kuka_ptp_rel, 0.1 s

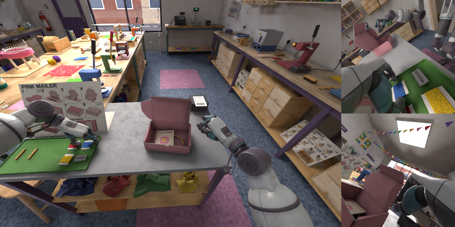R joints 14 23 -1 132 48 -33 -18, 617 -147 139, 68 40 -62, 54 30 78, 0, tips 20 48 154, 25 63 155, 9 54 93. L joints 58 71 -45 92 111 -73 -79, 601 454 16, 0 -1 -100, -6 100 -1, 33, tips 24 -21 137, 24 -95 139, 9 -54 93. Torso joints 481. Base. Head 0 42. Camera 199 0 601, 74 0 -67, 0 -100 0

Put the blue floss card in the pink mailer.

R: PTP_REL {A1 0.06, A2 -0.05, A3 -0.04, A4 -0.03, A5 -0.07, A6 -0.06, A7 0.01}
R: GRIP(0.5)
L: PTP_REL {A1 -0.11, A2 -0.24, A3 -0.05, A4 -0.33, A5 -0.11, A6 0.06, A7 -0.23}
L: GRIP(33.0)
